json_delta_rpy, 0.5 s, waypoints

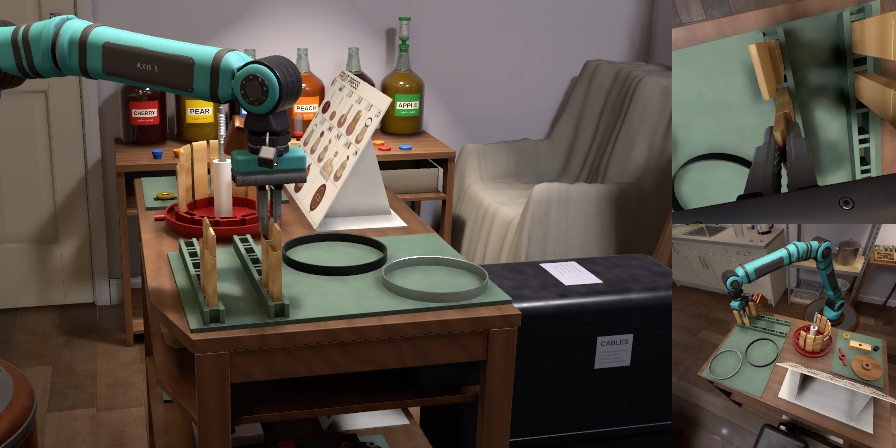R 630 -610 132, 0 1 -100, -99 13 0, 7. Camera 155 -1996 594, 37 88 -30, 92 -39 1

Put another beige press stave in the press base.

{"arm": {"position": {"x": -0.2, "y": 4.3, "z": 51.2}, "rotation": {"roll": -0.2, "pitch": -0.1, "yaw": 0.5}, "grip": 0.00}}
